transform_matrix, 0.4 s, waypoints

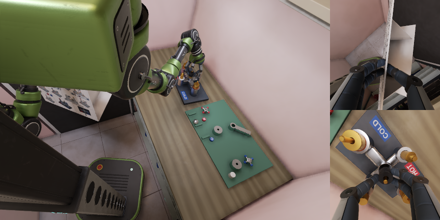R 611 -517 974, 1 3 -100, 29 96 3, 21, tips 0 -19 145, 12 20 147, -12 17 147. L 406 223 1072, -4 29 -96, 94 -32 -13, 0, tips 0 7 144, 12 -6 146, -12 -7 146. Base. Camera -175 -321 1671, 56 -4 -82, 5 -100 8
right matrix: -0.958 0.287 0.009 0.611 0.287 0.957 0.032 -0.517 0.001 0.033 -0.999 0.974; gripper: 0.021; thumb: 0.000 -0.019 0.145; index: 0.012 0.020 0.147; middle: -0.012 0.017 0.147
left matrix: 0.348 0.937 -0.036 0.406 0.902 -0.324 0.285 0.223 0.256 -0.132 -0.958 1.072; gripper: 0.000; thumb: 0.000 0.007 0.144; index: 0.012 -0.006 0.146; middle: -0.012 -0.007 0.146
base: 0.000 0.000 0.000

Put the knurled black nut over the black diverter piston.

right matrix: -0.894 0.449 0.016 0.611 0.449 0.893 0.025 -0.517 -0.003 0.029 -1.000 0.968; gripper: 0.006; thumb: 0.000 -0.008 0.141; index: 0.012 0.008 0.143; middle: -0.012 0.008 0.143
left matrix: 0.347 0.937 -0.035 0.406 0.902 -0.324 0.285 0.223 0.256 -0.131 -0.958 1.073; thumb: 0.000 -0.017 0.130; index: 0.012 0.017 0.132; middle: -0.012 0.017 0.132
